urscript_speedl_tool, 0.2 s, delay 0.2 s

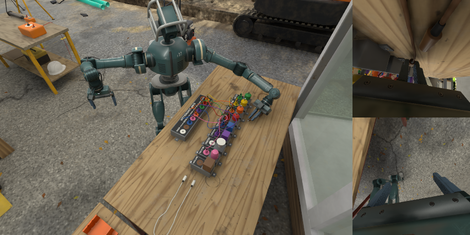R -451 753 801, 0 100 0, -98 0 -19, 110. L 462 964 852, -65 65 -39, 52 0 -86, 14. Base. Camera 988, -3 74 67, 100 4 0

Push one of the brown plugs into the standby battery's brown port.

speedl(in_tool([0.000, 0.000, 0.000, 0.00, 0.00, 0.00]), a=5) # right
rq_move(0) # right
speedl(in_tool([-0.168, 0.067, -0.163, -0.13, 0.46, 0.58]), a=5) # left
rq_move(255) # left
set_base([0.000, 0.000, 0.00])
